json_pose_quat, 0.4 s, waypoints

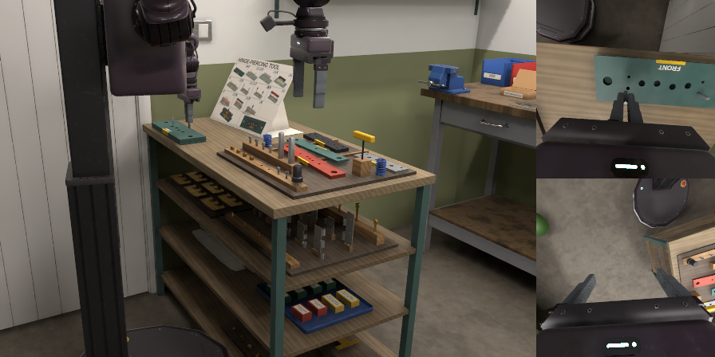R 338 -369 1157, 0 0 -100, 0 100 0, 110. L 231 607 898, 0 0 -100, -23 97 0, 7. Base. Camera -51 -1410 1361, 27 91 -33, 96 -28 1
{"right": {"position": [0.338, -0.369, 1.157], "rotation": [0.001, 0.000, -1.000, 0.000], "gripper": 0.110}, "left": {"position": [0.231, 0.607, 0.898], "rotation": [0.001, -0.116, 0.993, -0.001], "gripper": 0.007}, "base": [0.000, 0.000, 0.000]}

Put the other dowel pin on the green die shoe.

{"right": {"position": [0.339, -0.370, 1.156]}, "left": {"position": [0.229, 0.611, 0.892], "rotation": [0.000, -0.122, 0.993, -0.002], "gripper": 0.000}}
